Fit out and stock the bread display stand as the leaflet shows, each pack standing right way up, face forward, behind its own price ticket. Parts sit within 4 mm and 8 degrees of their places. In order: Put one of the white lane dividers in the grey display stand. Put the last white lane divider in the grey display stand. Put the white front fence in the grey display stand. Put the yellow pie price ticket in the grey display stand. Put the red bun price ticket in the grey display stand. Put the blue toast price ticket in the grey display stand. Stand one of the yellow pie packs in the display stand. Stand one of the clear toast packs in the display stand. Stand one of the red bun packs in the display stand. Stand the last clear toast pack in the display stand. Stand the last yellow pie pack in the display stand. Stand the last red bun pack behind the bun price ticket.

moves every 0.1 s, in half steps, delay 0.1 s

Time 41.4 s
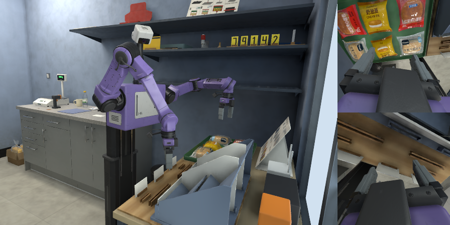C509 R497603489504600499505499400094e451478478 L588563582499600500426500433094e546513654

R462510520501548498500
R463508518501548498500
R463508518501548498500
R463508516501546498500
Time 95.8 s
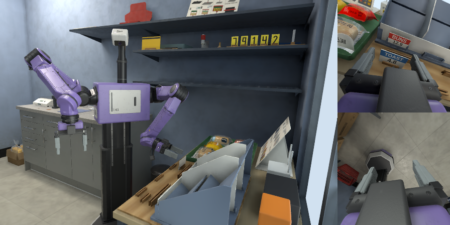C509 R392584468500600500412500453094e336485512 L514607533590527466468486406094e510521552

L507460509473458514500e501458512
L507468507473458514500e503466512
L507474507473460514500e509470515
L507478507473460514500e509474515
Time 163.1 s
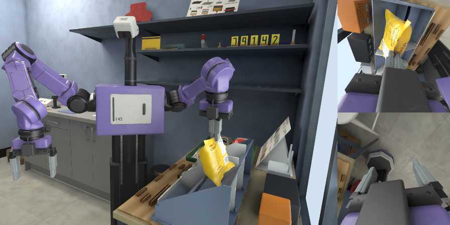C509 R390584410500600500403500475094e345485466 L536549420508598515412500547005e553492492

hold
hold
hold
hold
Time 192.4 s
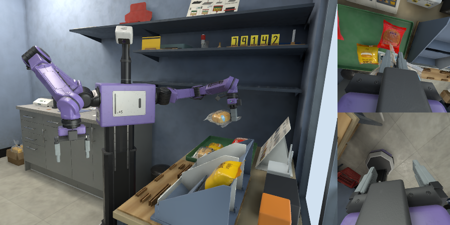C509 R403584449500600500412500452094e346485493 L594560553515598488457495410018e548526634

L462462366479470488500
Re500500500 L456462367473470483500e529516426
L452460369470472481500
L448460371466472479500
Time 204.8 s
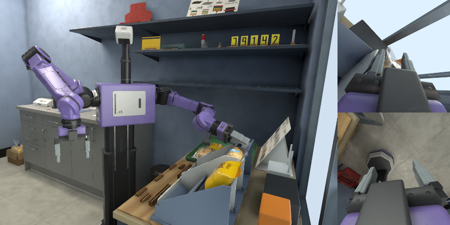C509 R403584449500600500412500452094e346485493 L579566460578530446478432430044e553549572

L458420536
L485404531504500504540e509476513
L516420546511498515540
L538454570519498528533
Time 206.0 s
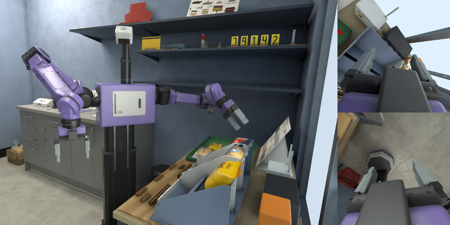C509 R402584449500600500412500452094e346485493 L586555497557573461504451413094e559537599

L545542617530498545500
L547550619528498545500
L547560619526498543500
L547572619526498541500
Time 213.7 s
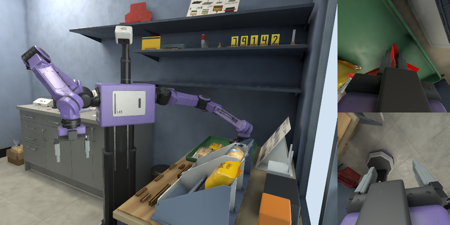C509 R402584449500600500412500452094e346485493 L611626557501600499521499402018e556543614

L500484502
L500462502
L500440502
L500426500
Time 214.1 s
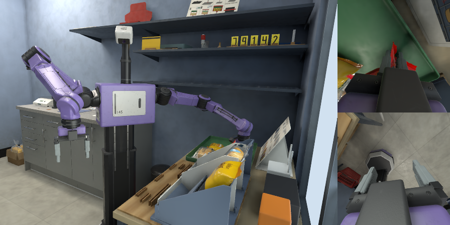C509 R403584449500600500412500452094e346485493 L611623557501600500521499402017e556542614

L498418500
L496416500
L496416502
L494414503
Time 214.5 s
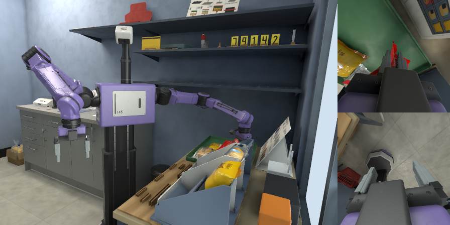C509 R403584449500600500412500452094e346485493 L611610557501600500521500402017e556538618

L489410505
L485402507
L479398510500498502500
L477398510
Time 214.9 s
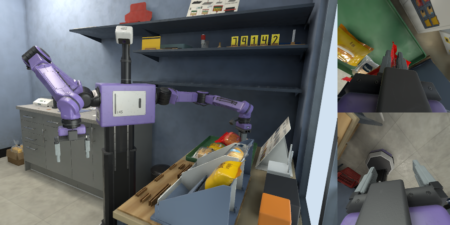C509 R403584449500600500412500452094e346485493 L610595558501600500521499402017e555534621

L479410512
L483428508
L489454505
L494476501
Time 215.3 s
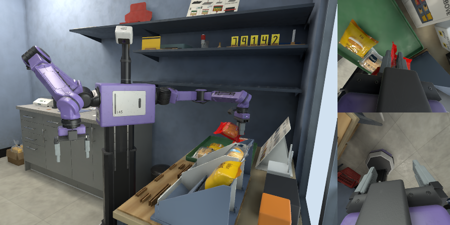C509 R403584449500600500412500452094e346485493 L606581559501600499522499402017e553531625

hold
hold
hold
hold
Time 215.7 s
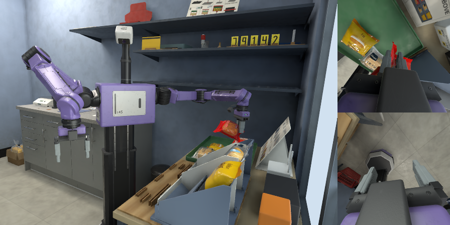C509 R403584449500600500412500452094e346485493 L606579560500600500522500402017e553531625

hold
hold
hold
hold
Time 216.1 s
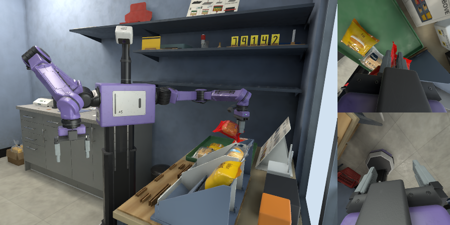C509 R403584449500600500412500452094e346485493 L606579560500600500522500402017e553531625

hold
hold
hold
hold
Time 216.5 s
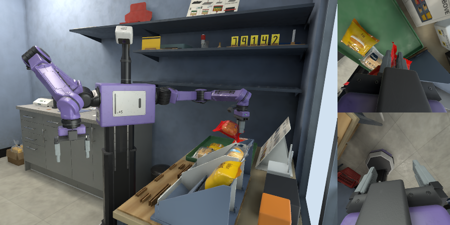C509 R403584449500600500412500452094e346485493 L606579560500600500522500402017e553531625

hold
hold
hold
hold
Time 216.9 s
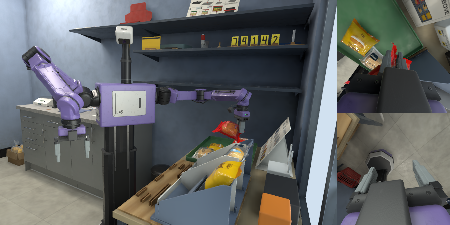C509 R403584449500600500412500452094e346485493 L606579560500600500522500402017e553531625

hold
hold
hold
hold
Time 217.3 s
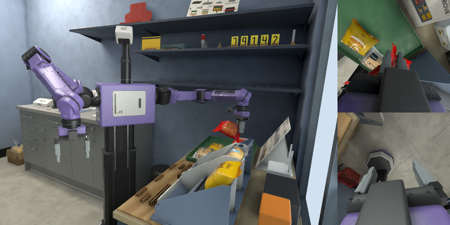C509 R403584449500600500412500452094e346485493 L606579560500600500522500402017e553531625

hold
hold
hold
hold
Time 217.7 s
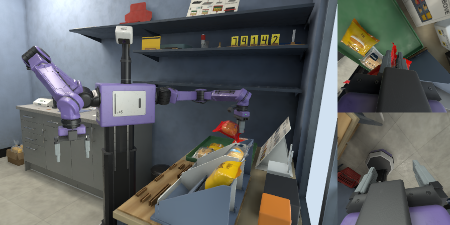C509 R403584449500600500412500452094e346485493 L606579560500600500522500402017e553531625

hold
hold
L500494500
L495474491496498496500
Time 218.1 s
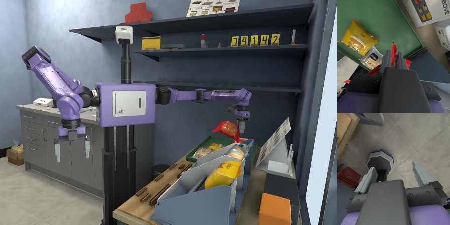C509 R403584449500600500412500452094e346485493 L606579560500600500522500402017e553531625

L488448481491498491500
L479418466483498484500
L474398451478498478500
L472398437472498473500
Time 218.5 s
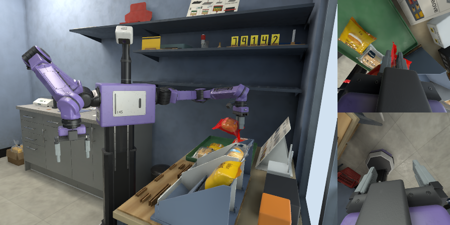C509 R403584449500600500412500452094e346485493 L604571556506600494523493403017e552530626

L473410425471498469500
L475428419467498467500
L478442414467498465500
L480450410465498465500
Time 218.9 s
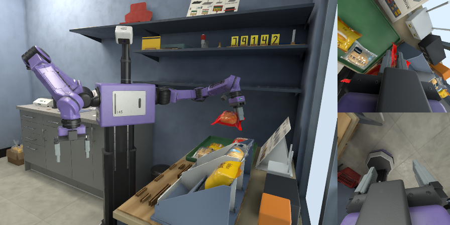C509 R403584449500600500412500452094e346485493 L600557544524595478521473406017e552529628

L481454408465498465500
L483458402463498464500
L487460398463500464500
L492462393465500465500
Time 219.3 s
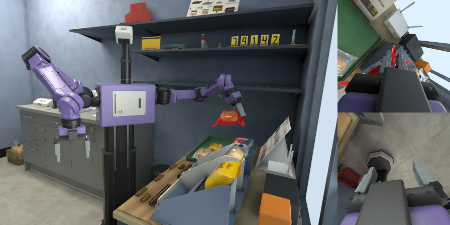C509 R403584449500600500412500452094e346485493 L597549529542582462515452414017e552529628

L497464387465500465500
L501466384465500465500
L503468386465500467500
L501474402471500471500
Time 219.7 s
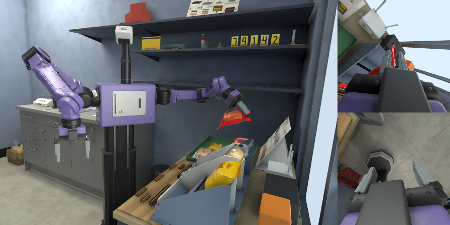C509 R403584449500600500412500452094e346485493 L596543511557564448504434425017e555530621

L501480424476500476500
Re500500500 L500488454e507514471
hold
L501498494496500498500
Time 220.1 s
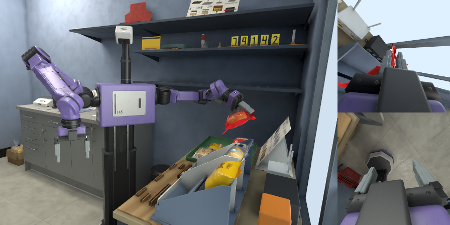C509 R403584449500600500412500452094e346485493 L596540499563549441495426433017e557532614

hold
L500500500
hold
hold
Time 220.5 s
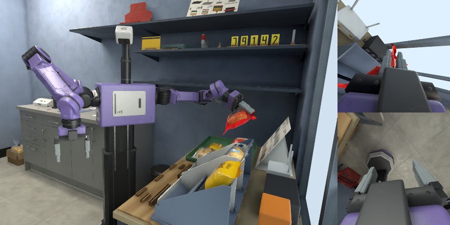C509 R403584449500600500412500452094e346485493 L596540499564548440495425434017e557533613

hold
hold
hold
hold
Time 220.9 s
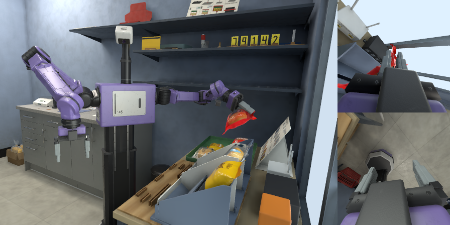C509 R403584449500600500412500452094e346485493 L596540498564548440495425434017e557533613

hold
hold
hold
hold
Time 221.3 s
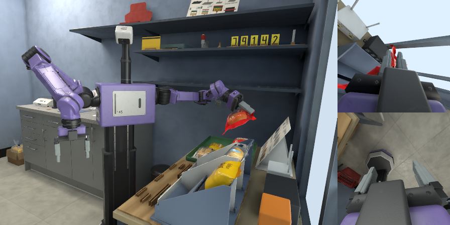C509 R403584449500600500412500452094e346485493 L596540498564548440495425434016e557533613

hold
hold
hold
hold
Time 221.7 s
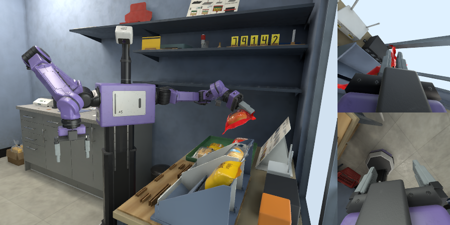C509 R403584449500600500412500452094e346485493 L596540498564548440495425434016e557533613

hold
hold
hold
hold
hold
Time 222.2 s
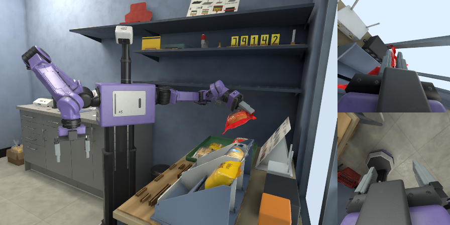C509 R403584449500600500412500452094e346485493 L596540498564548440495425434016e557533613

L502504500493498493500
L506512499487498489500
L511524495478496480500
L513536493474496477500
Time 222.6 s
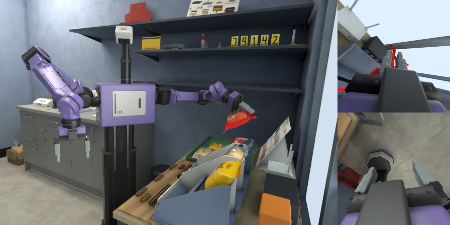C509 R403584449500600500412500452094e346485493 L597541498566545439493423436016e557533614

L513556491478498480500
L515572491485500487500
L513578491
L513576491
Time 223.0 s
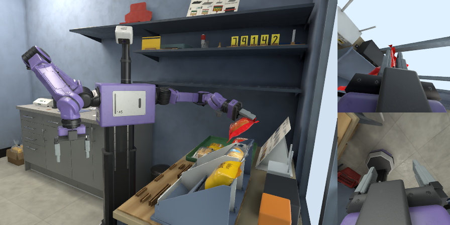C509 R403584449500600500412500452094e346485493 L599549497571530436486417445016e556535616

L513564493
L511554495
L510544497
L508540497
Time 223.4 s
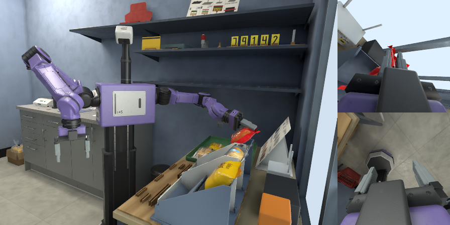C509 R403584449500600500412500452094e346485493 L602560496571528435484417447016e556537615

L504528498
hold
L500504500
hold
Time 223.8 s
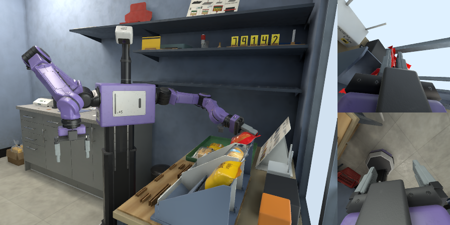C509 R403584449500600500412500452094e346485493 L603565495571528435484417447016e557538614

hold
hold
hold
hold
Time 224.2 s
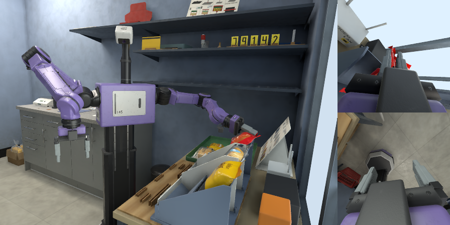C509 R403584449500600500412500452094e346485493 L603565495571528435484417447016e557538614

hold
hold
hold
hold
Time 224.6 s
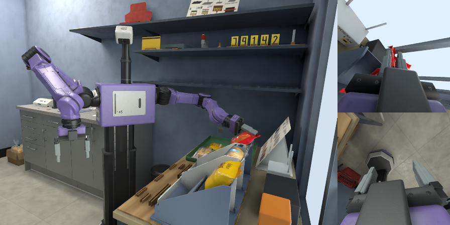C509 R403584449500600500412500452094e346485493 L603565495571528435484417447016e557538614

hold
hold
hold
hold
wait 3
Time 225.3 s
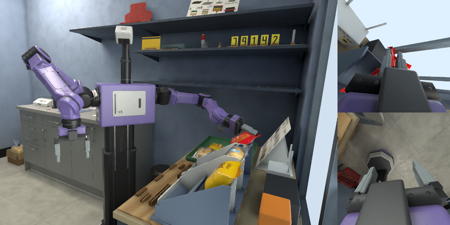C509 R403584449500600500412500452094e346485493 L603565495571528435484417447016e557538614

hold
hold
hold
hold
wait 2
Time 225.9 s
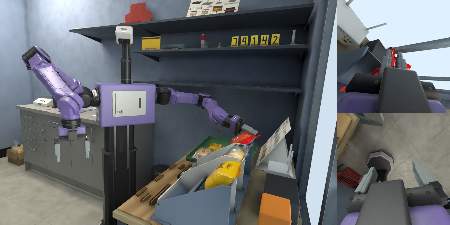C509 R403584449500600500412500452094e346485493 L603565495571528435484417447016e557538614

hold
hold
hold
hold
hold
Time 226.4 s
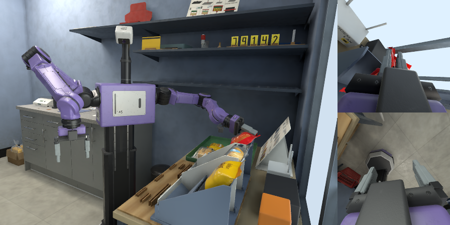C509 R403584449500600500412500452094e346485493 L603565495571528435484417447016e557538614

L500500500500500500528
hold
hold
hold
L493496505
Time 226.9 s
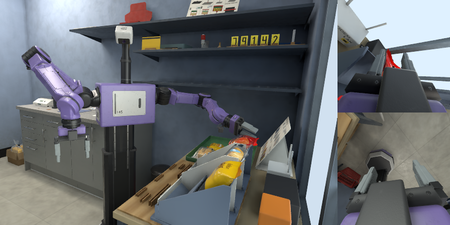C509 R403584449500600500412500452094e346485493 L603565495571528435484417447044e557538614

L478486520
L463472535
L447458547
L449442549
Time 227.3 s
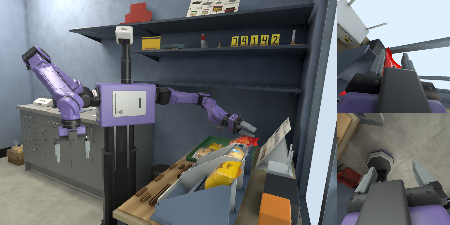C509 R403584449500600500412500452094e346485493 L600564498571528435485417447044e556537616

L466422541502502500500
L485414531508504503540
L496432526520510506540
L497462530531518511533
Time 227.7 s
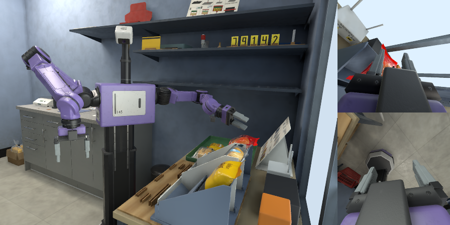C509 R402584449500600500412500452094e346485493 L594552505570529435484417446061e553532624

L495490534539522512500
L490508537541524514500
L488518539541524514500
L486524539541524514500
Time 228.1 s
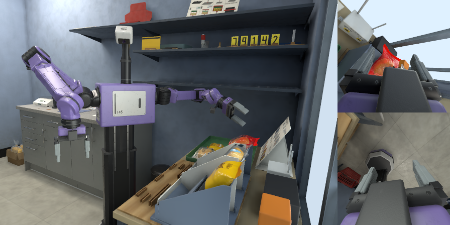C509 R403584449500600500412500452094e346485493 L593549510562546436482428432094e551530629

L486526541543524514500
L486528541543524514500
L486528543543524514500
L486530543543524514500
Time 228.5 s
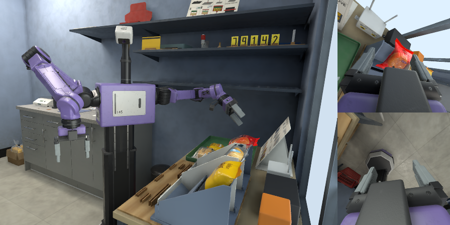C509 R403584449500600500412500452094e346485493 L591553517549564441477444420094e550529631

L484530545541524512500
L482532544541526512500
L482534544541528512500
L480536546541528512500
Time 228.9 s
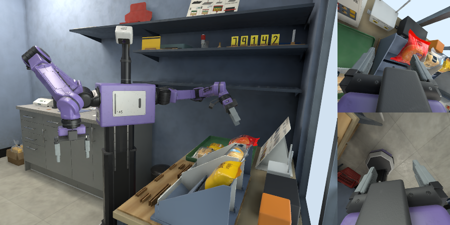C509 R403584449500600500412500452094e346485493 L589558524537580452469462413094e550529631

L478540546539530512500
L475542548539530512500
L473546548537532510500
L471550548535534509500
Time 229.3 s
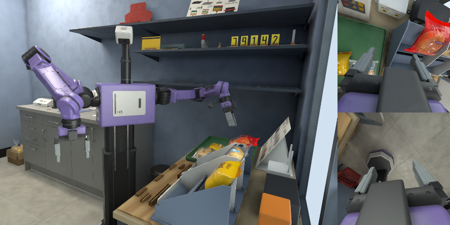C509 R403584449500600500412500452094e346485493 L585564531525591466456480413094e551529630

L467554549531536509500
L463560549529538509500e493492509
L459566548527540509500e489490515
L455570546524544506500e488486517
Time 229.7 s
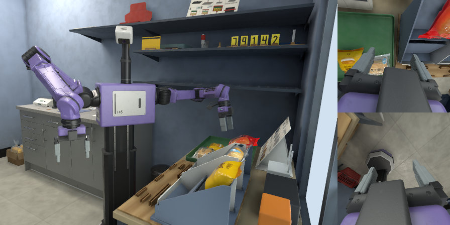C509 R403584449500600500412500452094e346485493 L580573539515597480439493421094e550529631

L454574544519544508500e488490519
L452576544517546508500
L450578543515546507500
L448580543515546507500
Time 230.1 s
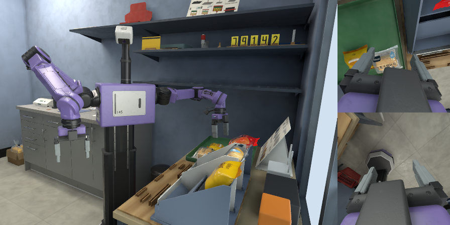C509 R403584449500600500412500452094e346485493 L573584547508599489422499438094e548527634

L448580543513546507500
L452574540514544505500
L461562532512536505500
L472544523508526505500
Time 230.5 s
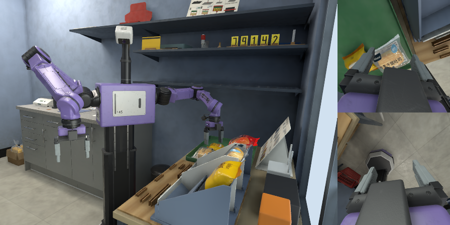C509 R403584449500600500412500452094e346485493 L565598554502600496408501460094e547527636

L485526515506516503500
hold
hold
hold
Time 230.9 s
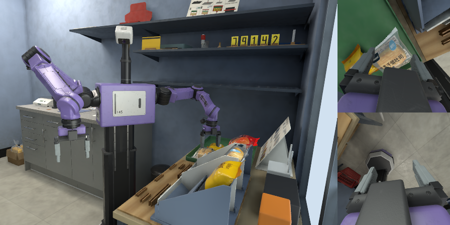C509 R403584449500600500412500452094e346485493 L561603557500600500404500472094e547527637

hold
L498526500
L498552500
L500576500
L500582500
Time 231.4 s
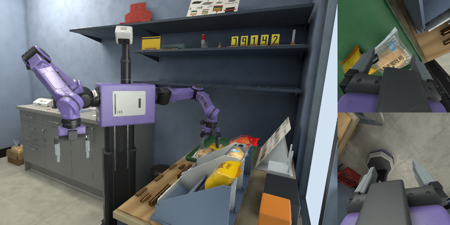C509 R402584449500600500412500452094e346485493 L561607557500600500404500472094e547528636

L500574500
L500558500
L500546500
L500542502
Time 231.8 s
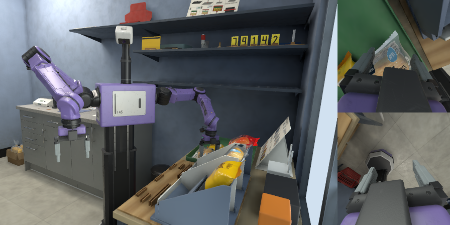C509 R403584449500600500412500452094e346485493 L561619556500600500404500472094e549530632

L500542502
L502540502
L502530502
L502520502500500498490
